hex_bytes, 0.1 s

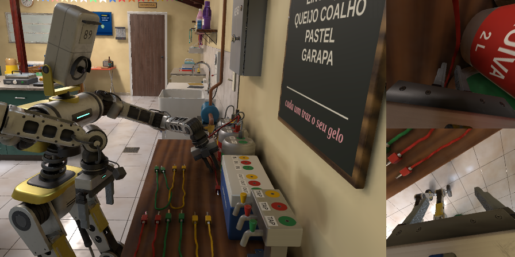R -248 451 711, 0 100 0, -26 0 -97, 110. L 103 527 1182, 45 89 1, 89 -45 1, 21. Base. Camera 553, 1 28 96, 100 -2 0

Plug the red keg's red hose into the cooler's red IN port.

8008008008008008000008007FD805800800800F07800800800
